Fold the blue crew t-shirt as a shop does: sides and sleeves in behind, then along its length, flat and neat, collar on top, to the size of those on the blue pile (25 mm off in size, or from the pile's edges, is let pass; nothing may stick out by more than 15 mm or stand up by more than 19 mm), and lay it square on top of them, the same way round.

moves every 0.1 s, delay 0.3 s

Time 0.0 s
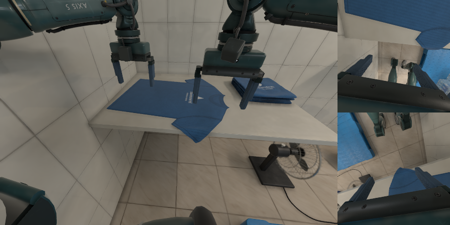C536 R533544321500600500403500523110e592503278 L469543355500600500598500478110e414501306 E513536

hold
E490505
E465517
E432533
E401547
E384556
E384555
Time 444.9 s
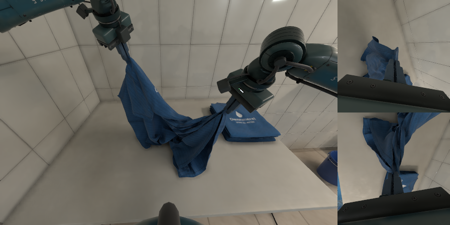C536 R550561337497592539453464581003e616533284 L458525375501585553553455572004e409505294 E500536

hold
hold
hold
hold
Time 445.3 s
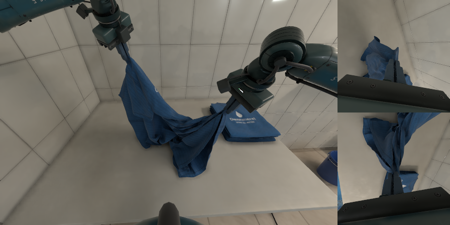C536 R550561337497592539453464581003e616533284 L458525375501585553553454572004e409505294 E500536

hold
hold
hold
B496498501
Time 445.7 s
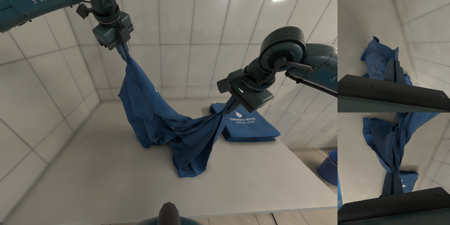C536 R550561337497592539453464581003e616533284 L458525375501585553553454572004e409505294 E500536

B487493503
B474486505
B462479507
B454475509
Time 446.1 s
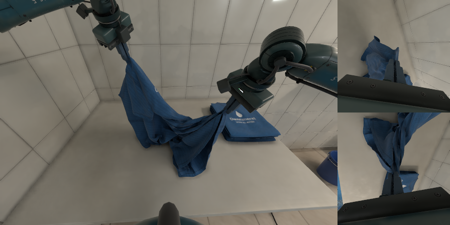C536 R551561336497592539453464581003e616533283 L458526375501585553553455572004e410505294 E500536

B450473511
B448472511
B451473510
B457476508
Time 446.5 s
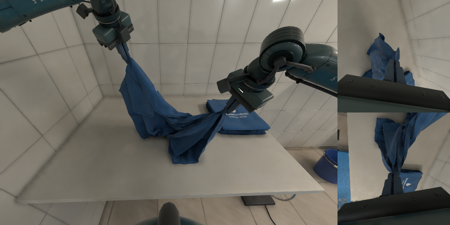C536 R550561337497592539453464581003e616533284 L458525375501585553553454571004e409505294 E500536

B467482507
B478488505
B491495502
hold
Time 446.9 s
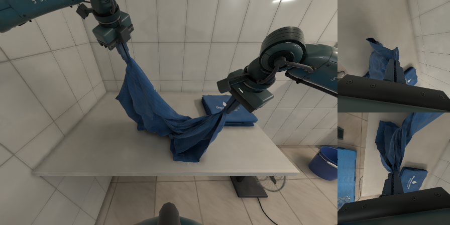C536 R550561337497592540453464581003e615533284 L458525375501585553553454571004e409505295 E500536

hold
hold
hold
hold
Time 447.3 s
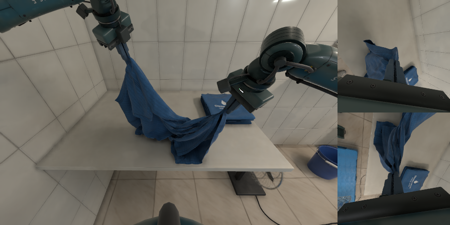C536 R550561337497592539453464581003e616533283 L457526375501585553553455572004e409505294 E500536

hold
hold
hold
hold
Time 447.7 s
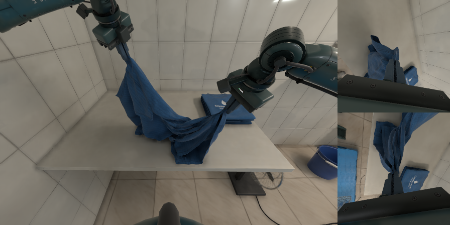C536 R550561337497592539453464581003e616533284 L458526375501585553553455572004e409505294 E500536

hold
R501497501501498499500 L498499500
R501494502501497498500 L496497499501499499500
R501492503501496497500 L495496499501498499500
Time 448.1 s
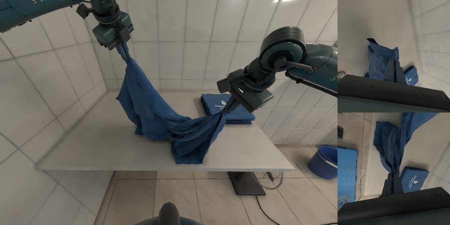C536 R550561337497592539453464581003e616533284 L458525375501585553553454572004e409505294 E500536

R501492503501496496500 L494496499501498499500
R503490503502495496500 L494496499502498499500
R503489504502494496500 L493495498502498499500
R503488504502494496500 L492494498502497499500
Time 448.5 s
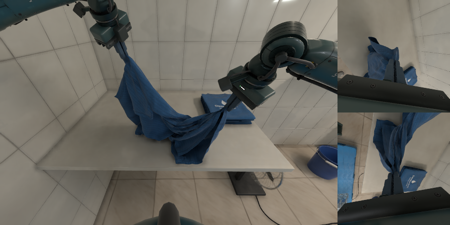C536 R551558338499591541448465578003e615532284 L455524375501584554551453572004e408505294 E500536

R503488505503494495500 L491494499502497499500
R503487505503493495500 L491494499502497499500
R502486505503493495500 L490493498502497499500
R503484505503493494500 L490493498503497499500
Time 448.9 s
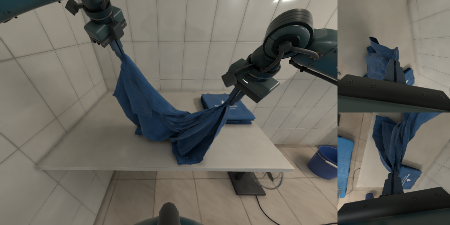C536 R552553340501590544439466571003e614530285 L452522374500582557548450572004e405505292 E500536

R504483506503492493500 L489493498503497499500
R503484506503491494500 L489493498503497498500
R503483506503491494500 L489492498503497498500
R504482507503492493500 L488491498503497499500
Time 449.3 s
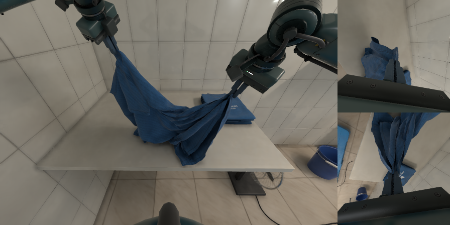C536 R554546342503588548428469562003e613527285 L448519373499580560544447572004e402504289 E500536

R504482507504492493500 L488491498503496499500
R503482507504491493500 L488492498503496498500
R504482506503490493500 L487492498503496498500
R504481507503491493500 L487491498503496498500
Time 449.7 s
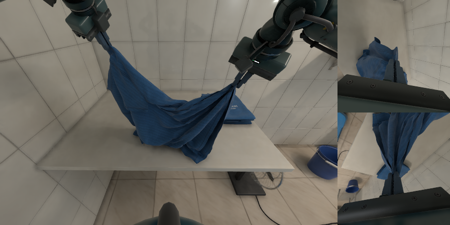C536 R555538345505585552418474551003e612524286 L443516373497577564540442572004e399504287 E500536

R504481507504491493500 L487491497503496498500
R503481507504490493500 L487491497503497499500
R503481506504490493500 L488492498503497499500
R504481507503491493500 L487492498503496498500
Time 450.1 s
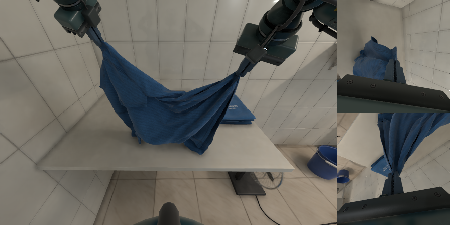C536 R557530348506582557409481538003e611521286 L437512372496574567534438571004e395504284 E500536

R504481507503491492500 L487492498503496498500
R503481507504491493500 L487491498503496499500
R503482506504491493500 L488491497503496499500
R503482506503491493500 L489492497503497499500
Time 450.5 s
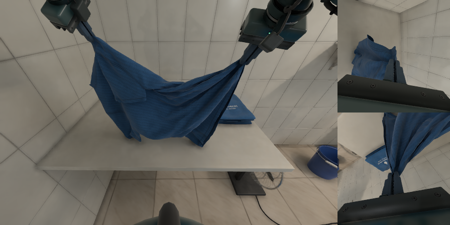C536 R559522351506578562403489523003e610518285 L431508371494571570529434570004e393505281 E500536

R503482506503492494500 L488493498503497498500
R503483506503492494500 L488493498503497498500
R503483506504492494500 L489492498503497499500
R503484506503492494500 L490492498503497499500
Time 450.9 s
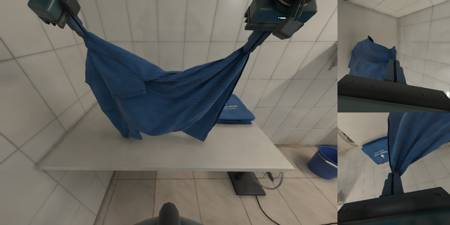C536 R560514354505575566400498510003e609516285 L426505369491568572524431568004e390505279 E500536

R503485505503493494500 L489493498502497499500
R502486505503493494500 L490494499502497499500
R502487504503493495500 L491494499502497499500
R502488504502494496500 L492494498502497499500
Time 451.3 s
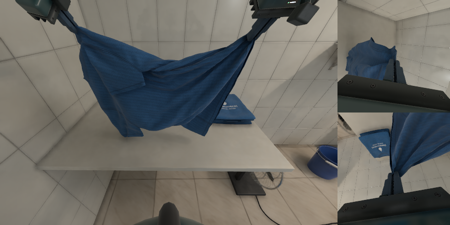C536 R561507356503571570400507498003e608514285 L421502369489566575520428566004e388505277 E500536

R502489504502495496500 L492495498502497499500
R501490504502495496500 L493496499502498499500
R501490503502495496500 L493496499502499499500
R501492502501496497500 L495496499502499499500e498498495
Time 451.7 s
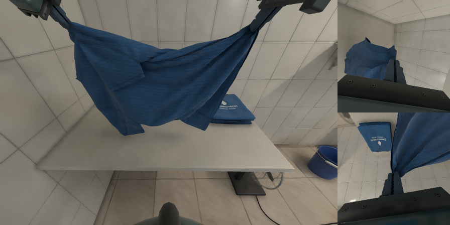C536 R562502358501569573402514489003e607512285 L418499368487564576516426565004e387505276 E500536

R501493502501497497500 L496496499
R501496501 L498497499501499500500
hold
hold
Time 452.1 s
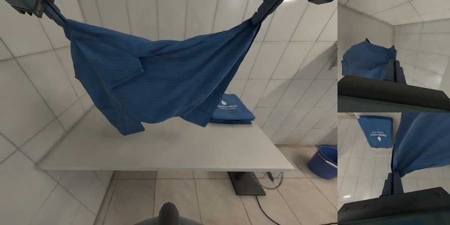C536 R562498360500567574403519483003e606511285 L415498367487562577515424564004e386505274 E500536

hold
hold
hold
hold
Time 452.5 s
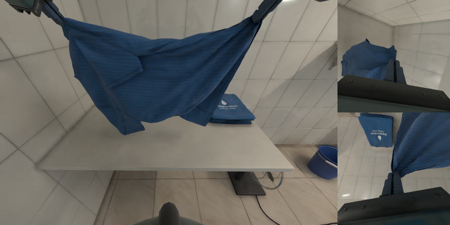C536 R562498360500567574403519483003e606511285 L415498367486562577514424563004e386505274 E500536

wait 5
R500496500e501494498 L499496500e500496500
R500488500e501486498 L499489500e500488500
R500480500e500480499 L500480500e501481500
R500475499e498478500 L501475499e502478501
R500476499e499479500 L500476499e502479501
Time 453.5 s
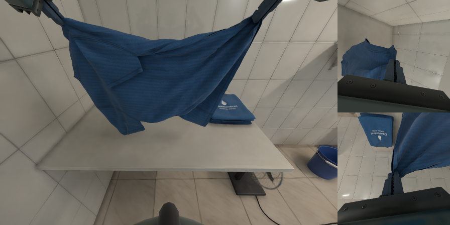C536 R563498360500567574403519483003e606510284 L415498367486562577514424563004e386505274 E500536

R500479500e500480500 L500479500e501480501
R500481500e501481500 L500481500e500481500
R500481500e500481500 L500481500e500481500
R500482500e501482500 L499482500e499481500
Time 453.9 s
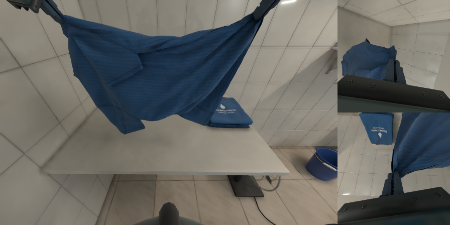C536 R563496360500567574403519483003e606509285 L415496367486562577514424563004e387504274 E500536

R500488500e503484499 L500487500e497483499
hold
L500500500
hold
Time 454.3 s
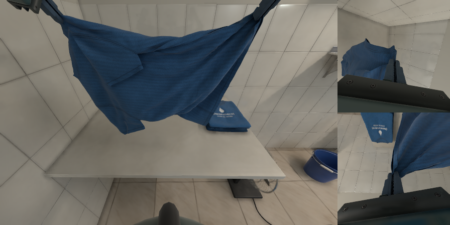C536 R562497360500567574403519483003e606510285 L415497367486562577514424563004e387505274 E500536

R500498500
hold
hold
hold
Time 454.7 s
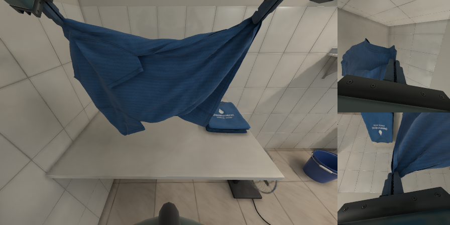C536 R562498360500567574403519483003e607510284 L415498367486562577514424563004e386505274 E500536

R500500500
R500504500 L501498500
R499509499500500501500 L502496499
R499512499 L504494499
